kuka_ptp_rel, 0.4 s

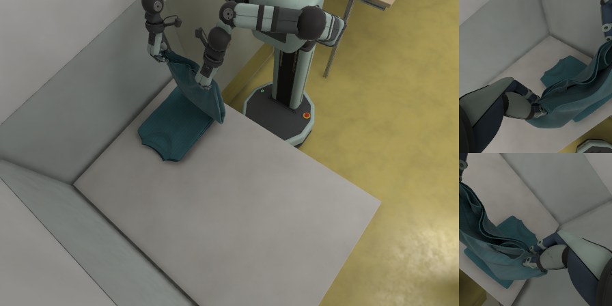R joints 167 14 9 99 17 -44 -11, 503 -227 355, -23 9 -97, 97 1 -23, 2, tips 15 28 107, 20 44 106, 4 42 106, -11 40 103. L joints 136 7 74 80 68 -27 -3, 500 -41 351, -23 -27 -94, -97 0 24, 3, tips 12 -28 106, 16 -43 106, 3 -43 106, -11 -40 103. Torso joints 718. Base. Camera 872 463 1154, -23 -30 -93, -60 79 -11

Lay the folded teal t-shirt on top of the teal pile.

R: PTP_REL {A1 1.57, A2 0.93, A3 -5.34, A4 0.58, A5 0.51, A6 -3.20, A7 -5.22}
R: GRIP(0.0)
L: PTP_REL {A1 -0.99, A2 -5.10, A3 1.63, A4 -3.63, A5 -0.15, A6 -2.83, A7 3.48}
L: GRIP(0.0)
